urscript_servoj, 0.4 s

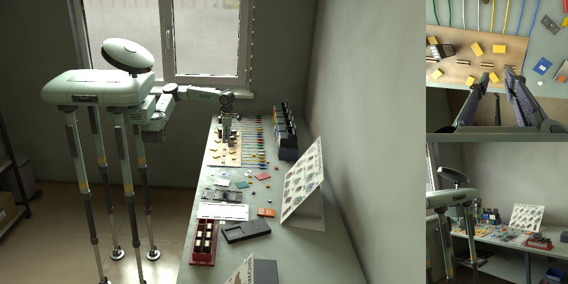R joints -89 105 80 115 71 92 -33, 600 204 908, 0 -1 -100, 9 -100 1, 32. Torso joints 609. Base. Camera 639 -1603 1809, -6 89 -46, 100 6 0
servoj([-1.5533, 1.8407, 1.3951, 2.0096, 1.2446, 1.6070, -0.5775])
rq_move(188)
set_torso([0.609])
set_base([0.000, 0.000, 0.0000])

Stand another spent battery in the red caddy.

servoj([-1.6085, 1.8215, 1.4534, 1.7636, 1.3026, 1.6315, -0.4240])
set_base([0.000, 0.000, -0.0001])
